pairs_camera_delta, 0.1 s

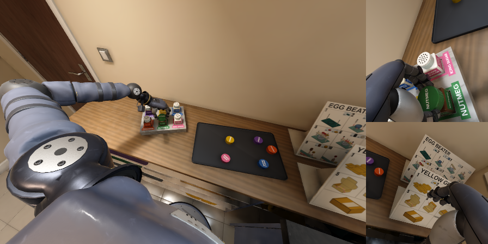R 499 179 196, 0 64 77, 55 -64 53, 96, tips 15 -12 123, 21 106 124, 4 106 125, -13 107 122, -28 104 102. L -125 -32 725, 0 64 77, -95 23 -20, 37, tips 16 -21 124, 25 -72 125, 6 -73 125, -10 -43 56, -22 -42 51. Base. Head 34 50. Camera 635, 0 -64 -77

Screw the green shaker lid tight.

L: position x=+0 y=+1 z=-1 rotation rx=+0.0 ry=+7.3 rz=+8.9 grip=-15 thumb thumb_x=+2 thumb_y=-29 thumb_z=-9 index index_x=-2 index_y=+15 index_z=-4 middle middle_x=+0 middle_y=+15 middle_z=-5 ring ring_x=+0 ring_y=+0 ring_z=+0 little little_x=+0 little_y=+0 little_z=+0 | base forward=+0 left=+0 turn_left=+0.0 | head pan=-0.1 tilt=+0.0
